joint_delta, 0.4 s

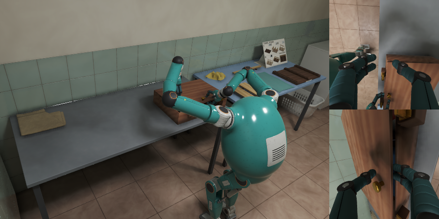R joints 115 49 -82 138 49 -99 -66, 461 -53 144, 72 0 -69, -69 1 -72, 35, tips 0 -27 145, 12 25 147, -12 25 146. L joints 124 92 -68 106 -64 110 48, 426 319 302, -1 1 -100, 100 1 -1, 36, tips 0 27 145, 12 -26 147, -12 -26 146. Torso joints 408. Base. Camera -735 1221 1153, 68 -49 -55, -54 -84 8

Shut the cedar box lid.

R497496498505498495507498t500500500i500498499m500498500 L500500500500500500500499t500500500i500500500m500500500 B500500500
